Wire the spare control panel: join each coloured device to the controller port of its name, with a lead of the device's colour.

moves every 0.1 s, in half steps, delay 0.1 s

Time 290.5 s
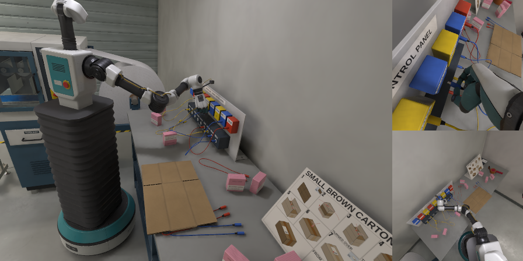C529 R529646583521590537525531408000t519536605i519557607m507543565r490540558l479538554e456613531

R509496505
R506498505
R505496504
R505494504
R505492504
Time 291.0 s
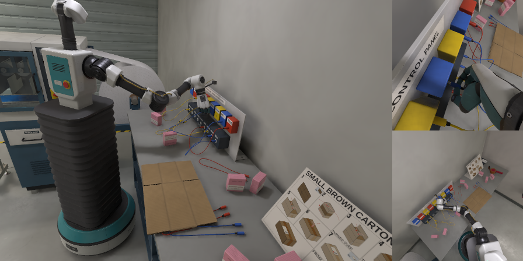C529 R531646584519590539525533409000t519536605i519557607m507543565r490540558l479538554e456614536

R506490505
R511490506
R514492508
R515492510
R514494508
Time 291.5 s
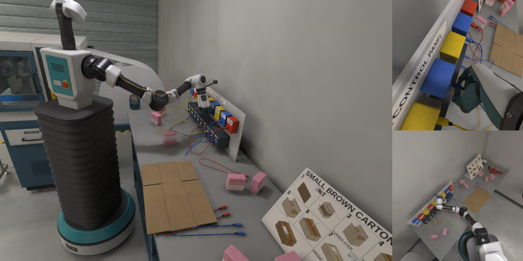C529 R533645584519590538525533409000t517537605i519557607m507543565r490540558l479538554e456615541

R514494508
R514494508501498498500
hold
R511496509
hold
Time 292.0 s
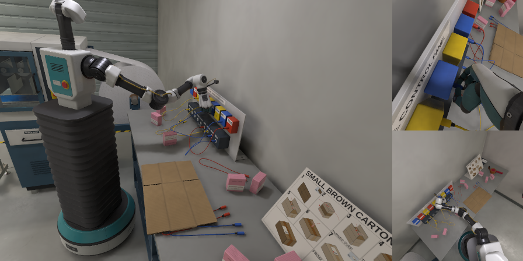C529 R534645585519590539525534409000t516537605i519557608m507543565r490540558l479538554e455615544

hold
hold
hold
R499494504
R493494502
R490494500
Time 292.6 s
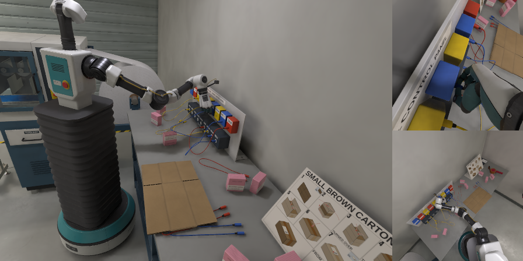C529 R535645585519590539525534409000t516537605i519557608m507543565r490540558l479538554e456615543

R487494500
R487494500
hold
hold
Rt503519488i504480487l500500501
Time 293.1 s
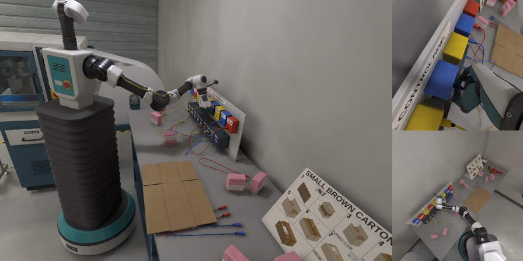C529 R534646585519590539525534409000t518537605i519557608m507543565r490540558l479538554e456615540

R493492499t501507496i501492496l500500501
Rt500499500i500501500l501500500
R491490498500500497500t500497500i500503500l501500500
R489474491497496490500t500495501i500504500
R485454490496492479500t499490501i499508499m500500504r500500503l500500502
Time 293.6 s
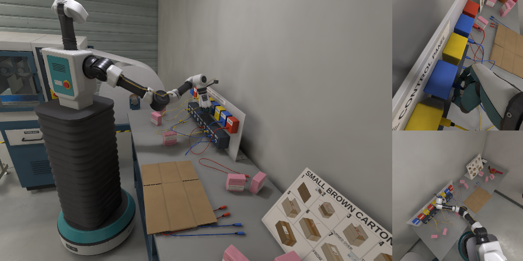C529 R533645585519590539526534409001t518535606i519560609m507543565r490540558l479538554e456615539

R467440520495482468500t500493500i499508499m500500506r500500504
R441442556498472463500t500496500i499504500m500500506r500499503l500501504
R420460580500464467500m499500505r500500502
R409482586501460476500i500499500m499500504r500500502l500501503
R408504588501458486500r500500502
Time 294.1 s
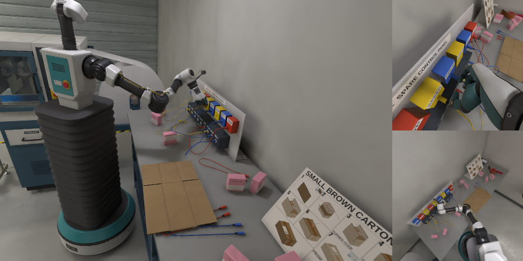C529 R523633593534584542549522416014t518526606i517567608m507543571r490540562l479539558e456613528

R412522586499458494500r500500502
R422546586496462502500r500500502
R438566586493468505500
R451582586491476505500
R459590582492482504500
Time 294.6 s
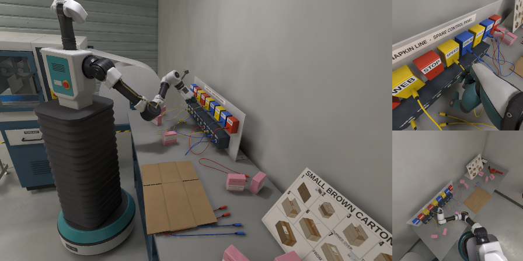C529 R502641615522584550575518437013t518526606i518567608m506543574r490540565l478539560e442635543

R460594580492486504500
R459594575490488503500
R449594562489488501500
R441594546487488500500
R443586527485488496500
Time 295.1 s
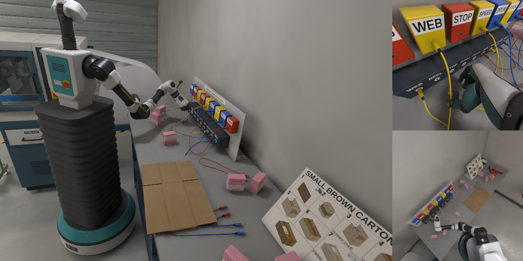C529 R491666635513589544583515446013t518526606i518567608m506543574r490540566l478539560e421646563

R453576511482488494500
R468558503479490491500
R482542501480490490500
R490522503488494493500
R496506499495498496500
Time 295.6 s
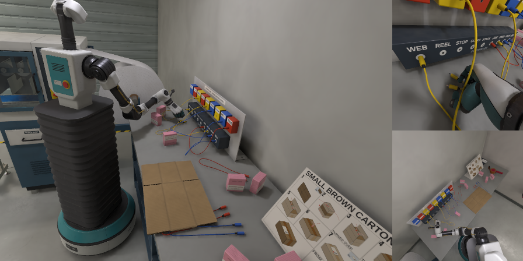C529 R482685638514594531588502453013t518526606i518567608m506543574r490540566l478539560e409650568

hold
hold
hold
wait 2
R500496497
hold
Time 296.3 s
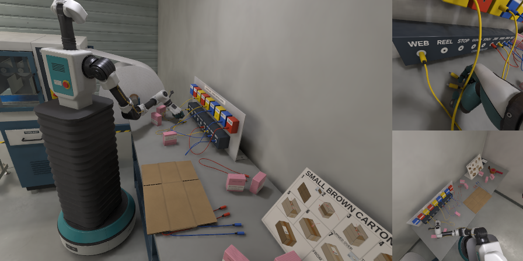C529 R481686638515595529589500454013t518526606i518567608m506543574r490540566l478539560e408650568

hold
hold
R502506497
R508516496
R511522496
R510520497
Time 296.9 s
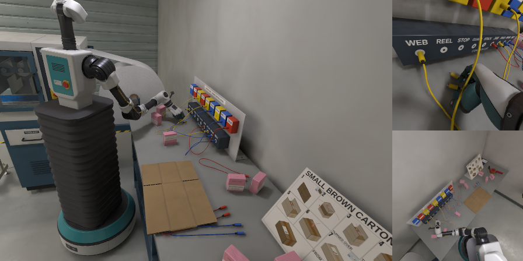C529 R483688637515595529589500454013t518526606i518567608m506543574r490540566l478539560e409650568

R507520498
R505520497
R504518495
R504514495
R501510496
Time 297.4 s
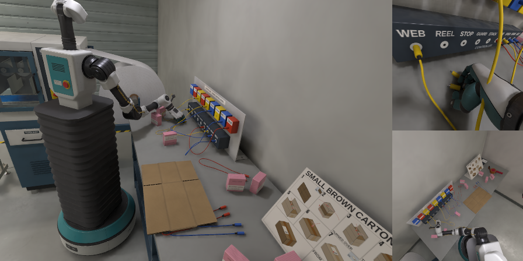C529 R485694637515595529589500454013t518526606i518567608m506543574r490540566l478539560e410650568

R500508497
hold
hold
Ri499501501
Rt500505500i500496500
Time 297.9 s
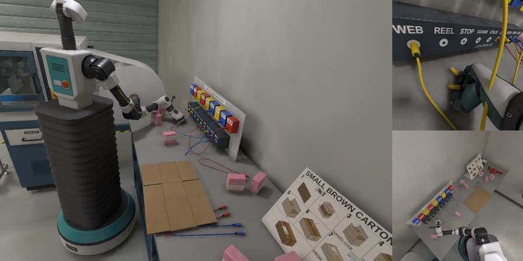C529 R485695636516594529589500454013t518526606i518567607m506543574r490540566l478539560e410650567

hold
Ri501495500
Rt500502500i501495500
Rt500502500
Rt499498500i500495500
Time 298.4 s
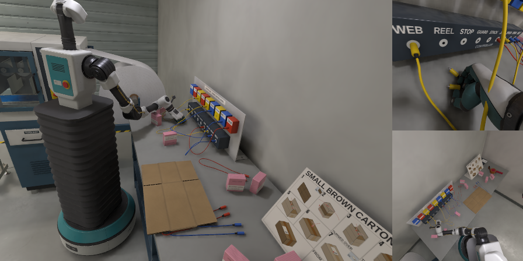C529 R486695636516594529589499454006t518531606i518563608m506543574r490540566l478539560e410650567

Rt499496500i500495500
Ri500495500
R497502500t500498500i500495500
Ri500495500
Ri500495500
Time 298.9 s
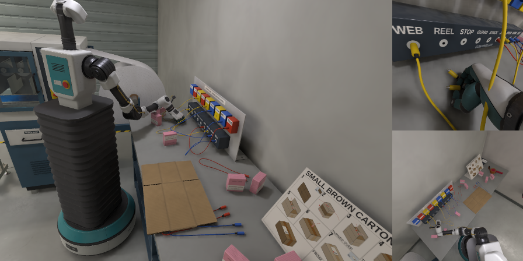C529 R486695636516594529589499454007t517528606i518558608m506543574r490540566l478539560e410650567

Ri501495500
Ri501495499
Rt501511496i502490494m500501499r500501499l501500499
Rt502523489i504481485m500500497r500500497l501500497
Rt504530481i506476478
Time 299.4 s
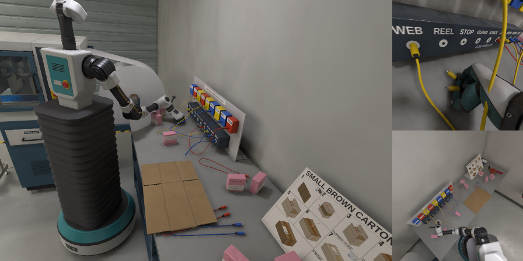C529 R486695636516594529589499454004t517529606i519553608m506543574r490540565l479539560e410650567

Rt503529481i506475479m500500497r500500497l501500497
Ri506474478m500500497r500500497l501500497
Rt503528480m500500497
Rt503528479i507473476m500500497r500500497l500500498
hold
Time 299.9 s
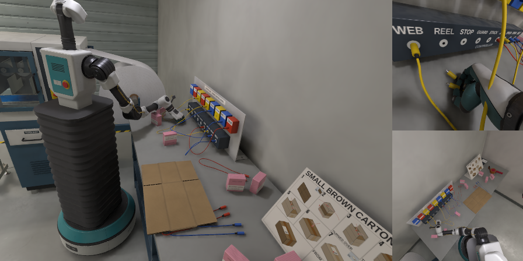C529 R486695636516594529589499454000t518534607i519554608m506543569r490540561l479539555e410650567

Ri507472475m500500497r500501497l501499499
Rl501499500
hold
hold
hold
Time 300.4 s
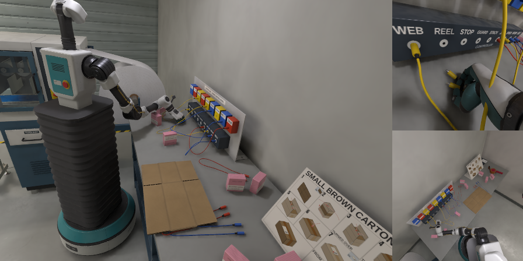C529 R486695636516594529589499454000t518535607i519554609m506543565r490540558l479538554e410650567

hold
hold
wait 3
R506478492496498492500
R511452483494496482500
R506422467494496478500
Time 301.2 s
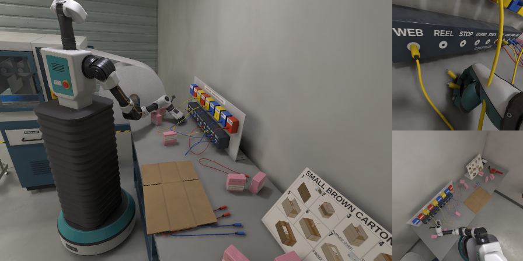C529 R487693635519594527589495455000t518535607i519555609m506543565r490540558l479538554e410650567

R493406454494498478500
R481396447495500481500
R475394447495502483500
R475392455494502485500
R477390464493502487500
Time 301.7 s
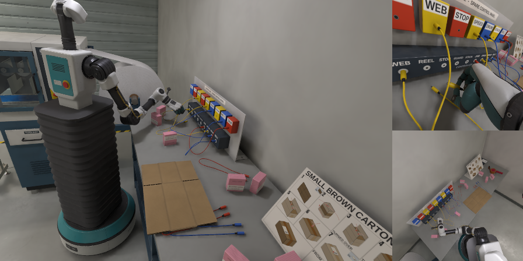C529 R485669624534591524587478456000t518535607i519555609m506543565r490540558l479538554e409654557

R480386474494502488500
R482384481497502488500
R484382488497502488500
R488382493497502488500
R491382498497502488500
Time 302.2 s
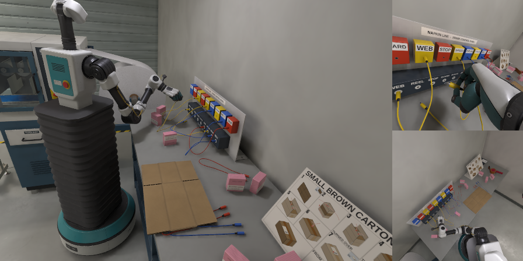C529 R481640618545587520584467456000t518535607i519555609m506543565r490540558l479538554e410653559

R494384501497502488500
R498380503496502489500
R499382504497502490500
R501382506499502489500
R502384507499502489500
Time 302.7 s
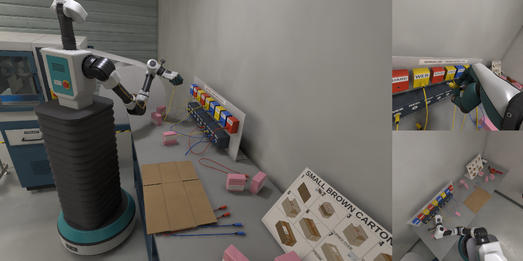C529 R481611618553583517579459455000t518535607i519555609m506543565r490540558l479538554e415644574

R505380509497502490500
R507380511497502490500
R508382509497502490500
R508384506497502490500
R509384505497502490500
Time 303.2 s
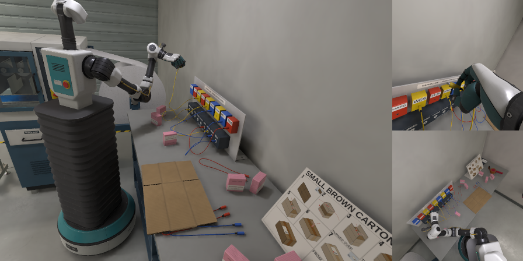C529 R484581621560579514575451455000t518535607i519555609m506543565r490540558l479538554e419628592

R509382502499502489500
R507382498499502489500
R504382495497502490500
R501382488497502490500
R498382480497502490500
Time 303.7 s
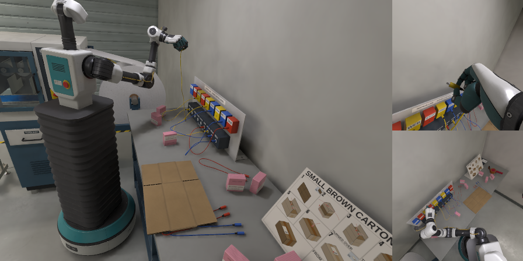C529 R486552621566574511570444455000t518535607i519555609m506543565r490540558l479538554e423606604

R492386468497504490500
R486390459497504490500
R481396447497504490500
R475408435496506489500
R469426417496508489500
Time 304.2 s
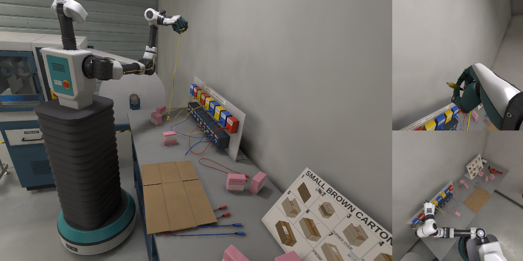C529 R485524611572569506563438454000t518535607i519555609m506543565r490540558l479538554e424585609

R466448404494510488500
R463470395494510488500
R461490391493512489500
R464506390493512489500
R465514392493512489500
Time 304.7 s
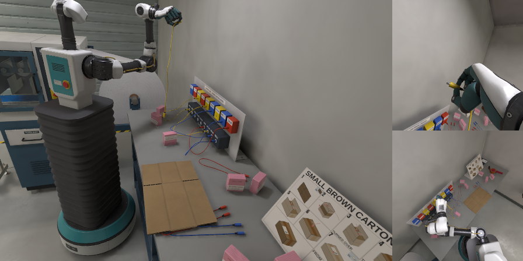C529 R477515585579562496553430452000t518535607i519555609m506543565r490540558l479538554e427579608

R469520397493512492500
R472522407495512493500
R475520422495510493500
R480514441497508495500
R486506466497506498500
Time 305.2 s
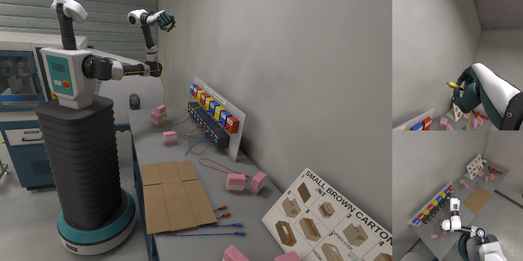C529 R471521562582555486543424452000t518535607i519555609m506543565r490540558l479538554e437585600

hold
hold
hold
hold
hold
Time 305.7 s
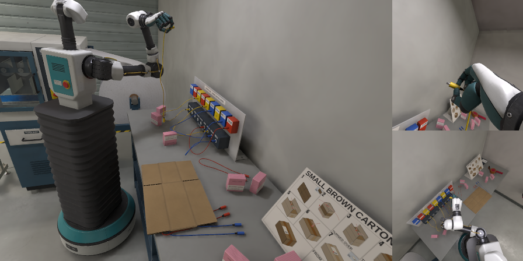C529 R470522559582555484542423452000t518535607i519555609m506543565r490540558l479538554e439585598

hold
R494498498
hold
hold
hold
